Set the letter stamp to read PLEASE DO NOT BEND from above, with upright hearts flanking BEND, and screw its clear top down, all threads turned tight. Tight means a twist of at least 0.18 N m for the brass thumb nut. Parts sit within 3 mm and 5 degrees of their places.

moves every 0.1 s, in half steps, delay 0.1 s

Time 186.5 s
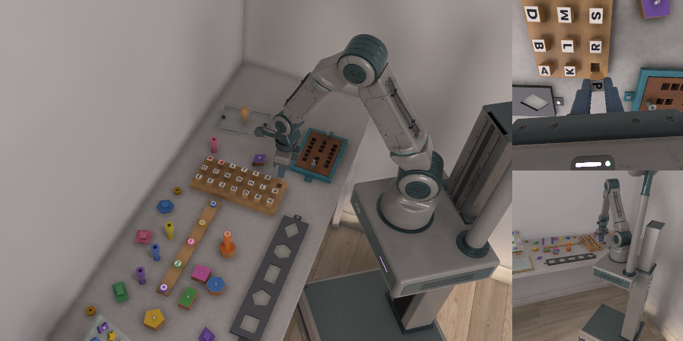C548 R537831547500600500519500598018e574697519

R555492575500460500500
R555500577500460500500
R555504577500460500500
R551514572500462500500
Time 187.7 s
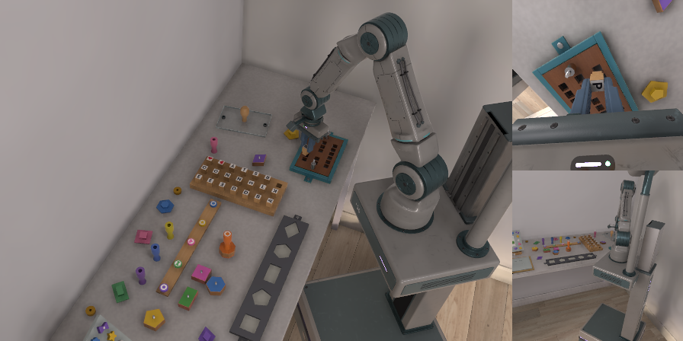C548 R557836574500600500417500556018e588701545

hold
R499500498500496500500
hold
hold
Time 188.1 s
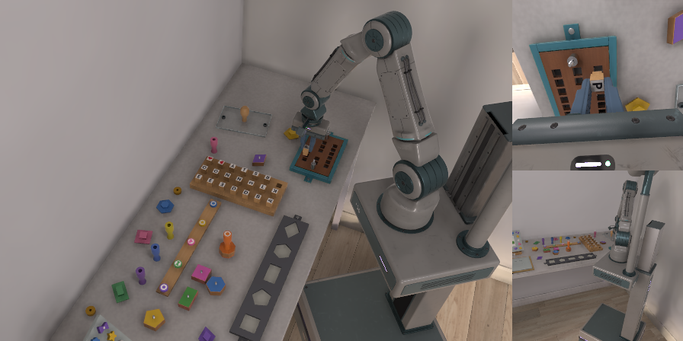C548 R557836574500600500407500537018e589701546

R498508501
R499518503
R502528504
R501534502
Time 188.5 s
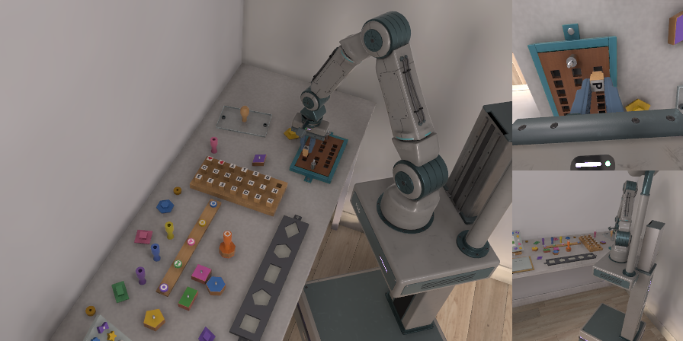C548 R556838574500600500407500538018e587703548

R500530500
R498524501
R500520500
R500516500
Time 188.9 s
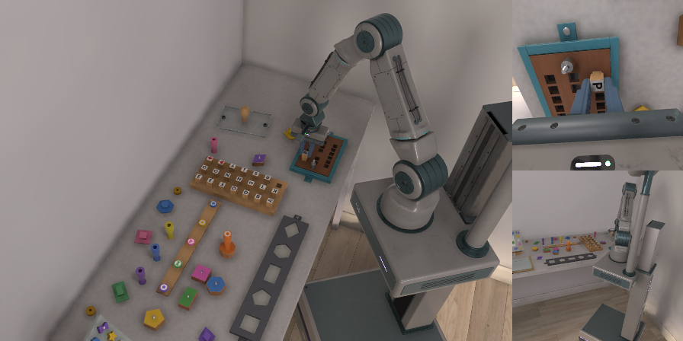C548 R556845575500600500407500538018e584706551

R500510500
hold
hold
R500502500499500498510
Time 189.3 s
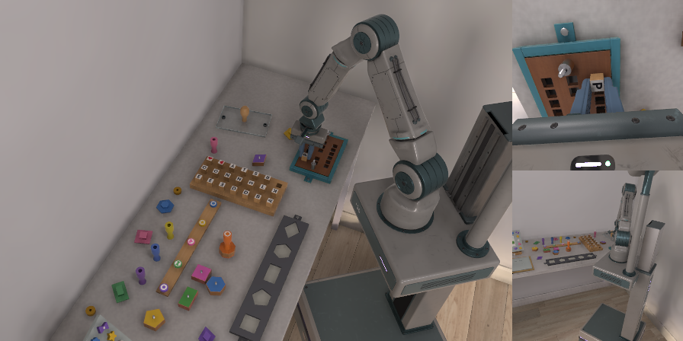C548 R556846575500600500407500538018e584707551

hold
R500500500500500500500
hold
R500492500
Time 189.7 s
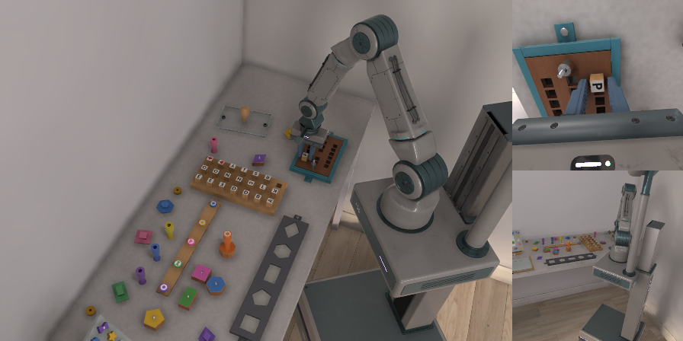C548 R556846575500600500407500538028e584707551

R500484500
R499470498500506500500
R497458497500518500500
R489456489500528500500
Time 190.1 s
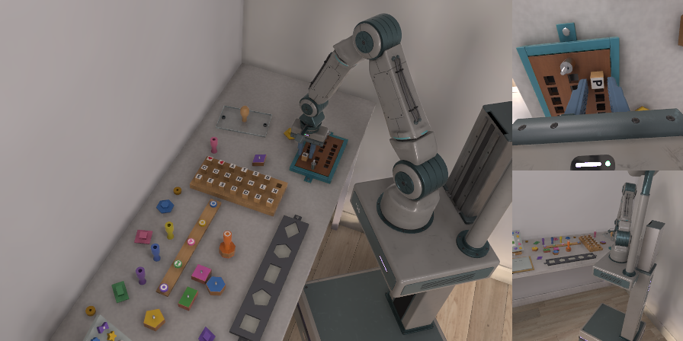C548 R556840574500600500410500543028e586704548

R481462480500534500500
R473472472500536500500
R471482466500538500500
R469490465500538500500
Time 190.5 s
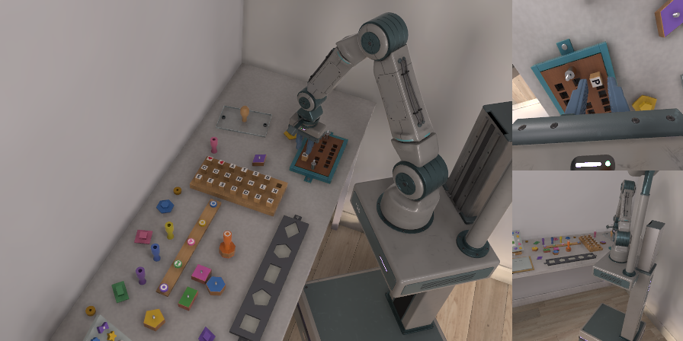C548 R552834570500600500422500562028e585700540

R466494464500538500500
R465498462500538500500
R465500462500538500500
R466500464500536500500
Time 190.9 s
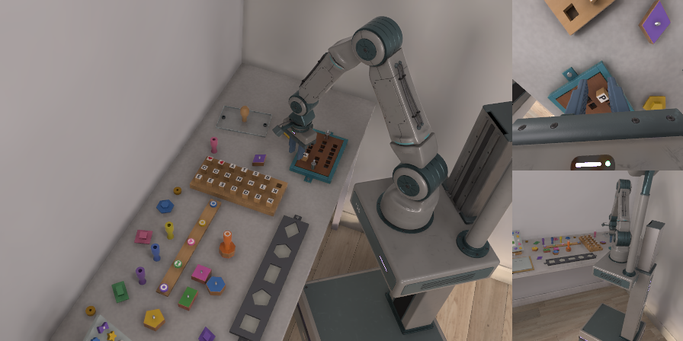C548 R545833562500600500442500581028e579699533

R466500464500536500500
R466500464500538500500
R465500462500538500500
R465500462500536500500
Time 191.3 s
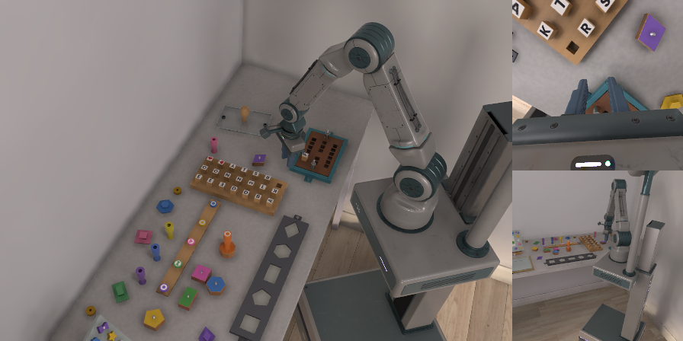C548 R537833554500600500470500595028e573700527

R466500464500536500500e473504459
R466500464500538500500e473506459
R465500462500538500500
R466502464500538500500
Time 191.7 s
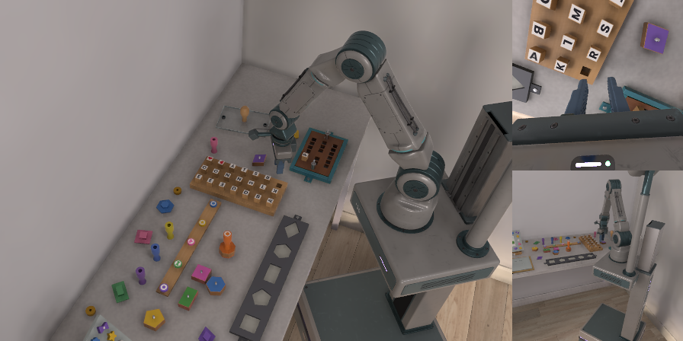C548 R530834547500600500493500600028e568701519

R466506464500538500500
R469512465500536500500
R469518467500536500500
R477522475500534500500
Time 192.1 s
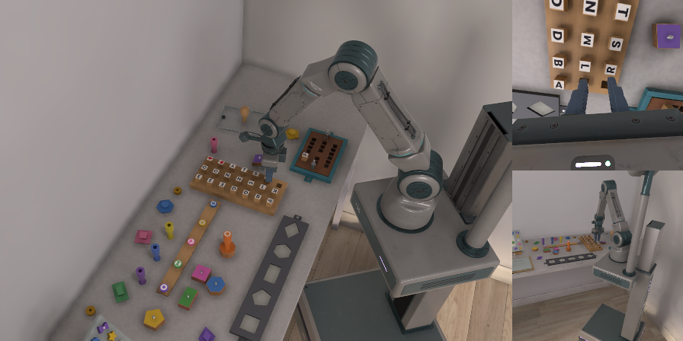C548 R522836539500600500524500597028e562704512

R488526486500526500500
R496520495501516502500
R500510500501508502500
hold
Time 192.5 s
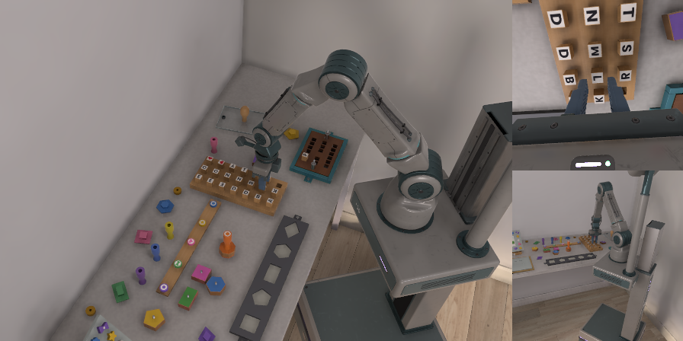C548 R521840537500600500537500593028e559706511

hold
R500512500
R500524500
R500528500
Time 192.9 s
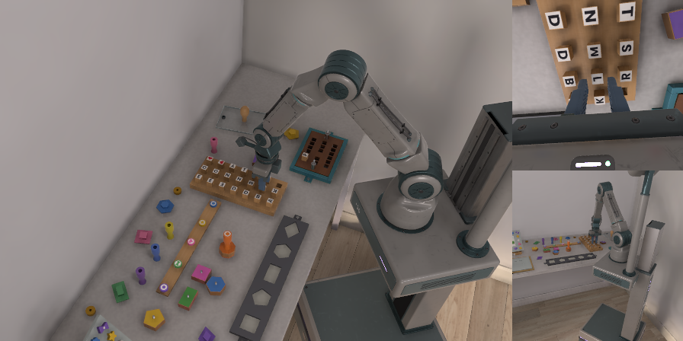C548 R521842537500600500537500593028e557708512

R500524500
R500514500
R500506500
R500500500
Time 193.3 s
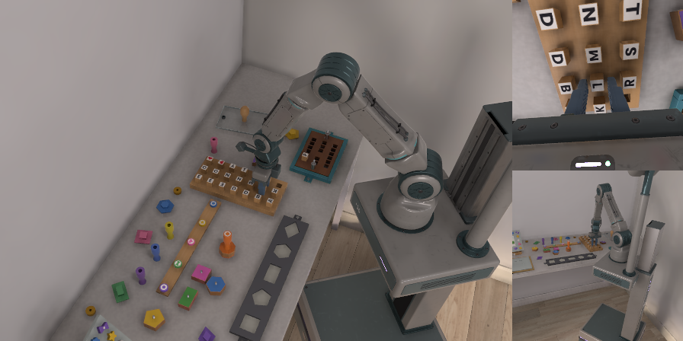C548 R521846537500600500537500593028e555710513

hold
R500500500500500500472
R500500500
hold
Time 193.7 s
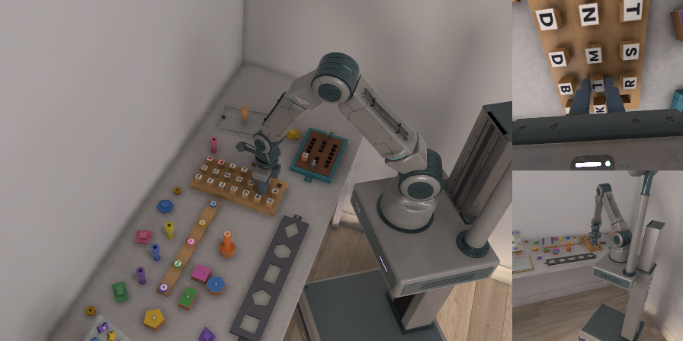C548 R521846537500600500537500593018e555710513

hold
R500498500
R500488500
R500476500500498500500
R500460500500488500500
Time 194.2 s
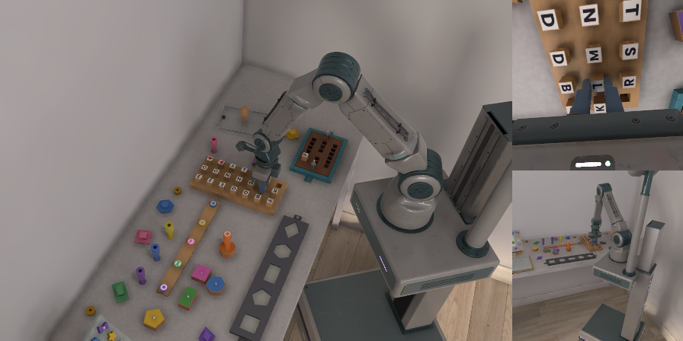C548 R521842537500600500536500593018e557708512

R501448502500478500500
R507446508499470498500
R515452515499464498500
R524464527500462500500
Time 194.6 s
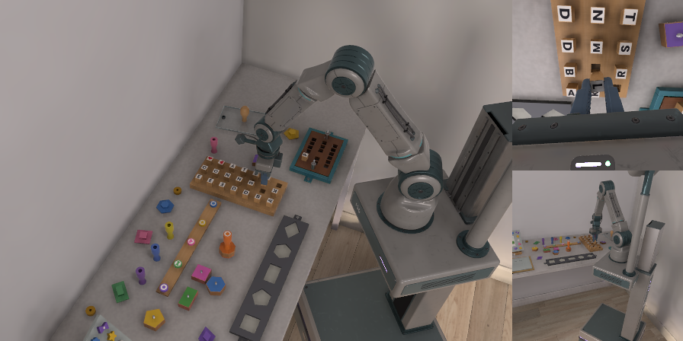C548 R522833538500600500517500599018e564702512

R532478536500462500500
R536488541500462500500
R537494543500462500500
R537498543500462500500
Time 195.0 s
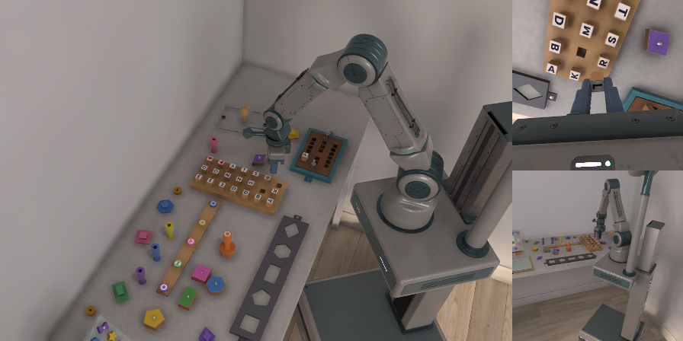C548 R529829546500600500489500599018e571699518

R537500543500462500500
R537500543499464498500
R539500542499464498500
R539500542500462500500
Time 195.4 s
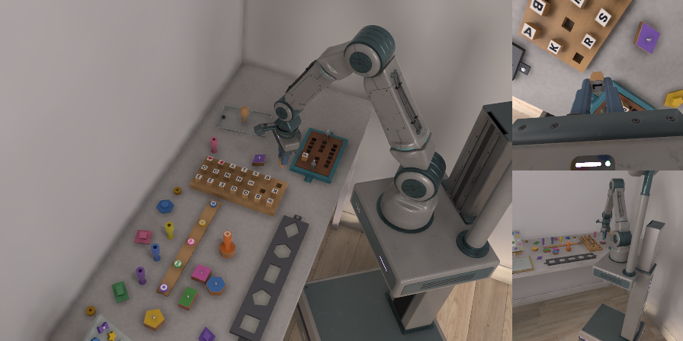C548 R537829555501600500462500593018e576698526

R540500544500462500500
R537500543500462500500
R537500543500462500500
R537500543500462500500
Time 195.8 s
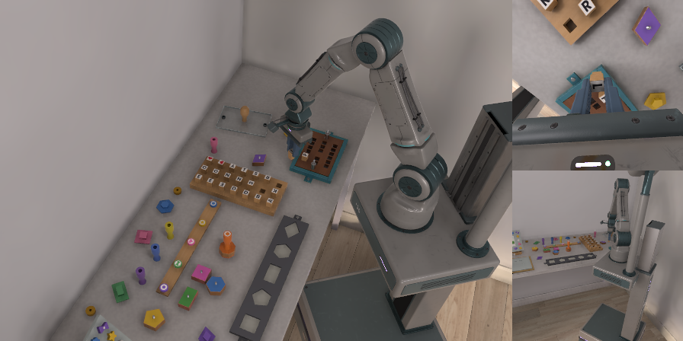C548 R546829565500600500438500578018e582697533

R537500543500462500500
R538502545500462500500
R537506543500462500500
R536516539500462500500
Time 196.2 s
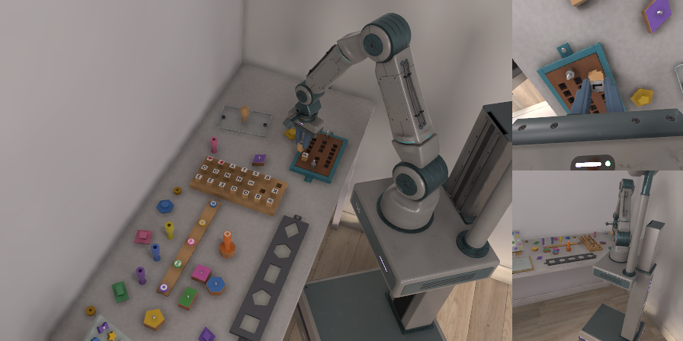C548 R554830574500600500419500558018e588698540

R531524535500464500500
R520528522500472500500
R510526509500480500500
R501514502500488500500
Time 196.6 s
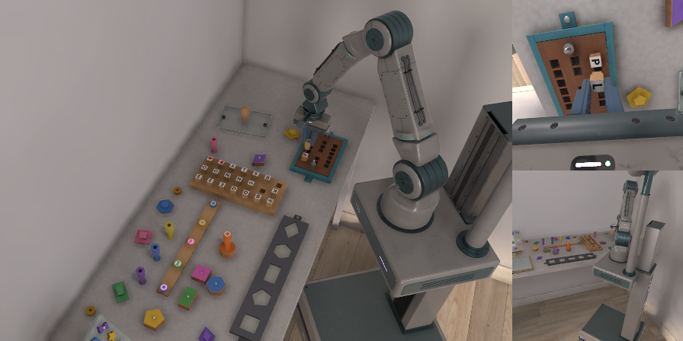C548 R558835579500600500408500539018e589701547

R500504500
hold
hold
R500510500
R501520502
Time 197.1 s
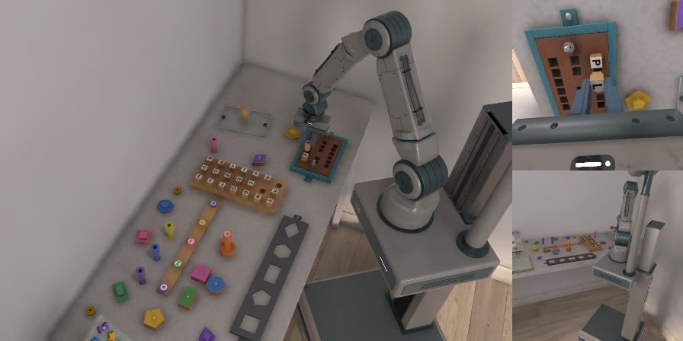C548 R558837579500600500407500537018e589702547

R501528502
R501532502
R500530500
R500524500
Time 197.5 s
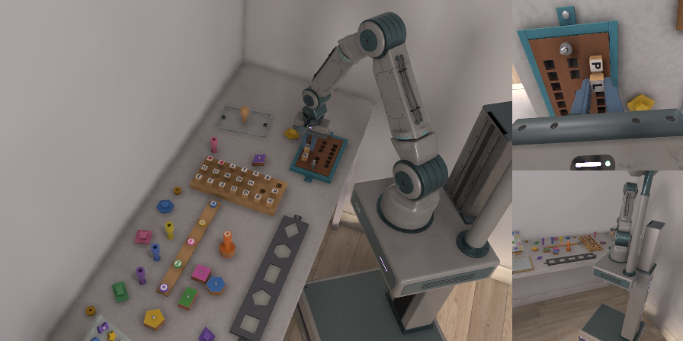C548 R558843579500600500407500538018e586706551

R500520500
R500516500
R500510500
hold
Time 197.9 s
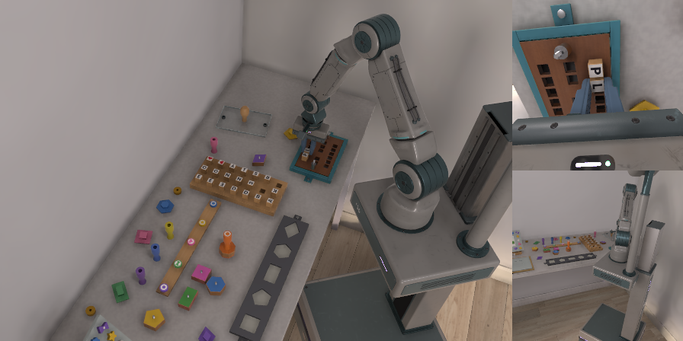C548 R558846579500600500407500538018e584708553

hold
R500500500500500500510
hold
hold
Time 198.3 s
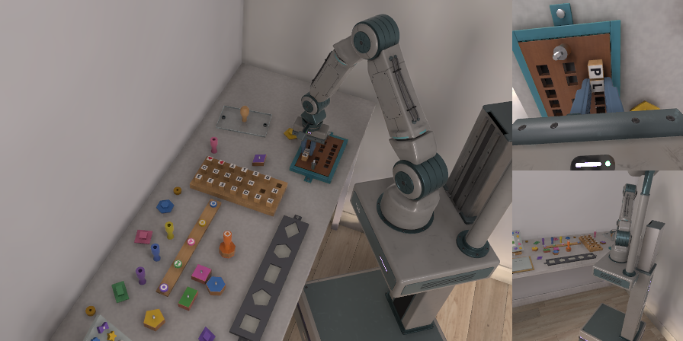C548 R558846579500600500407500538028e584708553

hold
R500494500
R500482500
R497466497500506500500
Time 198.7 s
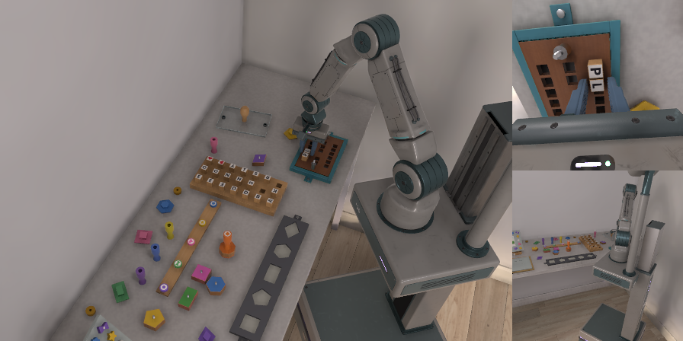C548 R558844579500600500407500538028e585707552

R488448492500518500500
R472446484500530500500
R454458473500536500500
R441476466500538500500
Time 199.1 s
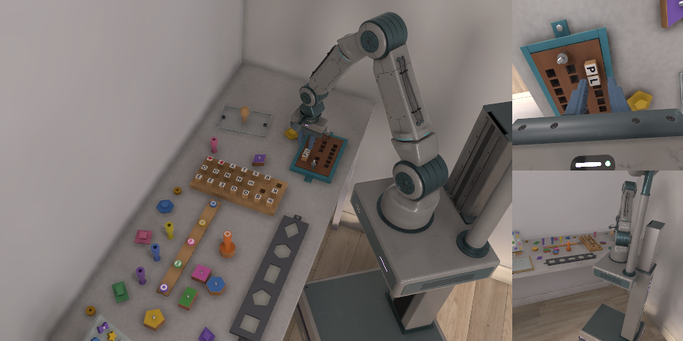C548 R553835576500600500416500554028e585701544

R435490462500538500500
R435498462500538500500
R435500462500538500500
R435500462500538500500e452510461
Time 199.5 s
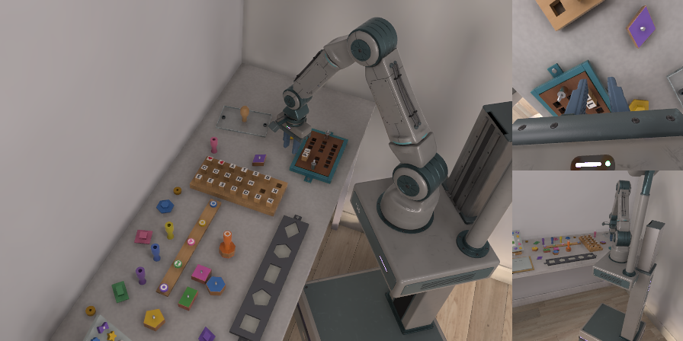C548 R537833567500600500437500578028e577702537

R433500463500538500500
R432500461500536500500
R435500462500536500500
R435500462500538500500
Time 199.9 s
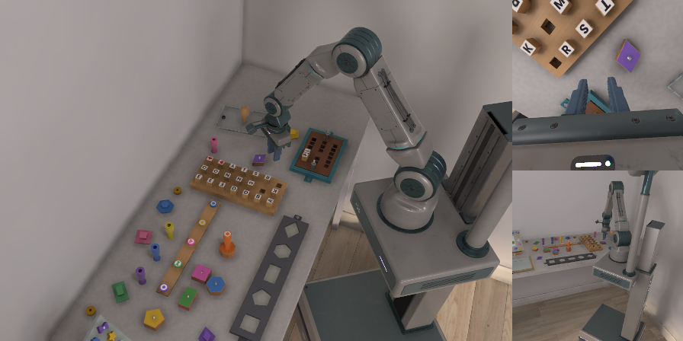C548 R525833560500600500457501590028e567705529

R435500462503538501500
R434502460500538500500
R435500462500538500500
R435500464500538500500
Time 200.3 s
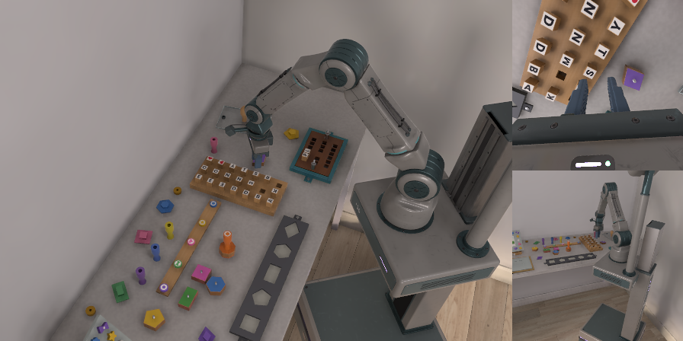C548 R511834552501600500484500599028e559709521

R433500463501538502500
R435502462501538502500
R434502460500538500500
R435508464500538500500
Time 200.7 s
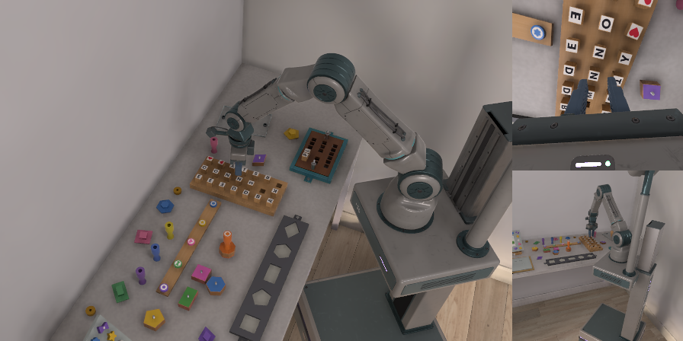C548 R497834544500600500512500599028e552714513

R441520466500536500500
R457528474500530500500
R477530486501522502500
R492520497501514502500
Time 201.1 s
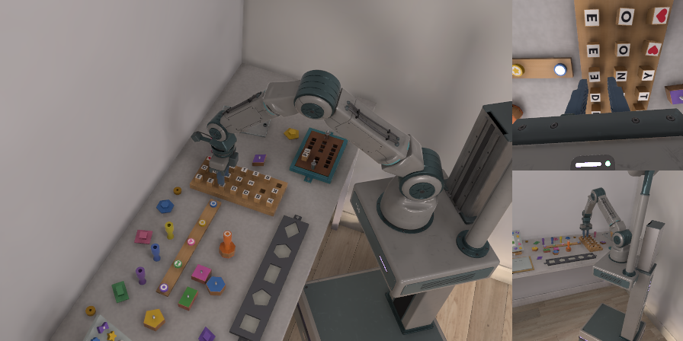C548 R487839538500600500534500594028e545721508

hold
R500502500
hold
hold
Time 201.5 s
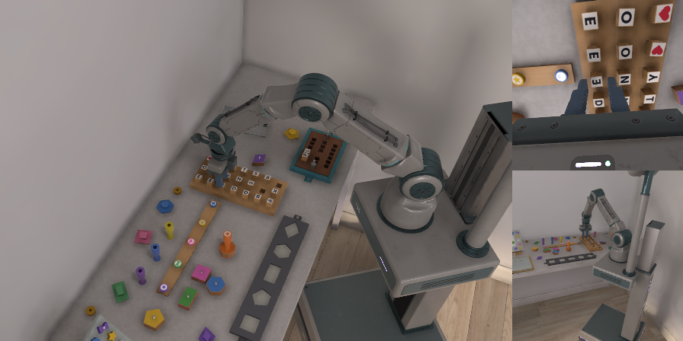C548 R487840538500600500536500593028e544722508

R500512500500496500500
R499522498500494500500
R499528498
R500524500500498500500
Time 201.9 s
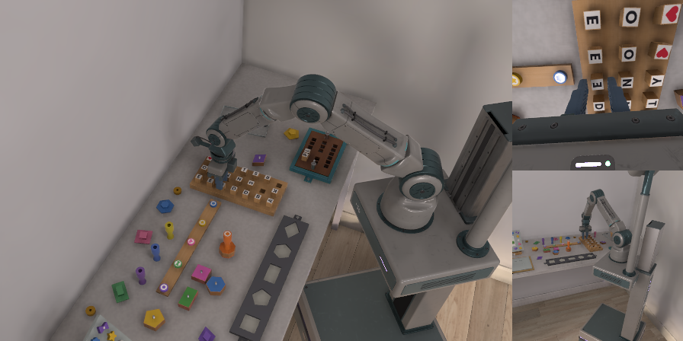C548 R487844538500600500534500594028e543724509

R500514500
hold
hold
hold
R500500500500500500472
